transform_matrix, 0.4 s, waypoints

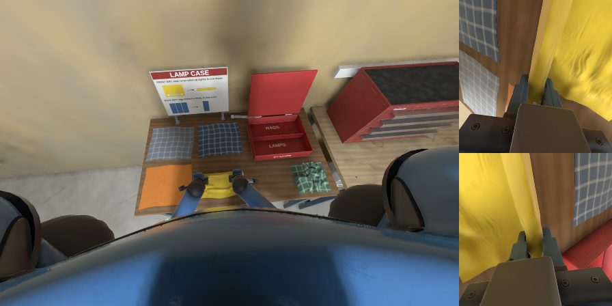R 392 -73 59, 55 0 -83, 83 0 55, 24. L 393 125 59, 56 -1 -83, -83 0 -56, 24. Base. Head -6 63. Camera 93 -6 920, 45 -5 -89, -10 -99 0
right matrix: -0.001 0.832 0.555 0.392 1.000 -0.001 0.003 -0.073 0.004 0.555 -0.832 0.059; gripper: 0.024
left matrix: -0.001 -0.831 0.557 0.393 -1.000 -0.003 -0.007 0.125 0.007 -0.557 -0.831 0.059; gripper: 0.024
base: 0.000 0.000 0.000
head: -0.102 1.098

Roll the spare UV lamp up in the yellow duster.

right matrix: -0.001 0.741 0.671 0.416 1.000 -0.002 0.004 -0.074 0.004 0.671 -0.741 0.035; gripper: 0.019
left matrix: 0.003 -0.740 0.673 0.418 -1.000 -0.008 -0.005 0.126 0.009 -0.673 -0.740 0.035; gripper: 0.020
head: -0.115 1.094
